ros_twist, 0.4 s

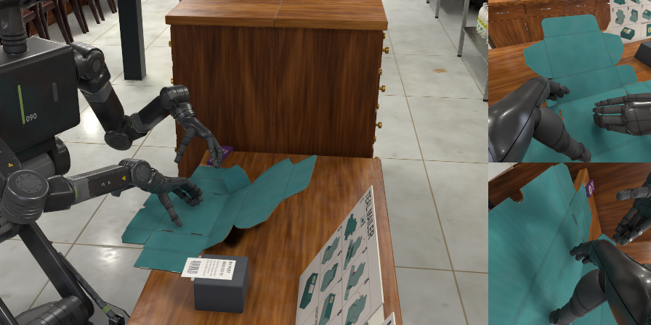R 435 153 15, 52 18 -83, -28 96 3, 96, tips 14 -11 122, 21 106 124, 4 105 125, -13 105 122, -28 103 103. L 385 280 111, 19 -55 -81, -94 -33 1, 96, tips 15 13 123, 21 -104 125, 4 -106 125, -12 -107 122, -28 -104 102. Base. Camera 1431 -1105 929, -48 76 -43, 84 53 0

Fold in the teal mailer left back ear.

right_twist: {linear: {x: -0.003, y: -0.005, z: 0.015}, angular: {x: 0.00, y: 0.00, z: 0.00}}
right_gripper: {position: 0.089}
right_thumb: {thumb_x: 0.000, thumb_y: 0.000, thumb_z: 0.000}
right_index: {index_x: 0.000, index_y: 0.000, index_z: 0.000}
right_middle: {middle_x: 0.000, middle_y: 0.000, middle_z: 0.000}
right_ring: {ring_x: 0.000, ring_y: 0.000, ring_z: 0.000}
right_little: {little_x: 0.000, little_y: 0.000, little_z: 0.000}
left_twist: {linear: {x: 0.003, y: 0.001, z: 0.000}, angular: {x: 0.00, y: 0.00, z: 0.00}}
left_gripper: {position: 0.096}
left_thumb: {thumb_x: 0.000, thumb_y: 0.000, thumb_z: 0.000}
left_index: {index_x: 0.000, index_y: 0.000, index_z: 0.000}
left_middle: {middle_x: 0.000, middle_y: 0.000, middle_z: 0.000}
left_ring: {ring_x: 0.000, ring_y: 0.000, ring_z: 0.000}
left_little: {little_x: 0.000, little_y: 0.000, little_z: 0.000}
cmd_vel: {linear: {x: 0.000, y: 0.000}, angular: {z: 0.000}}
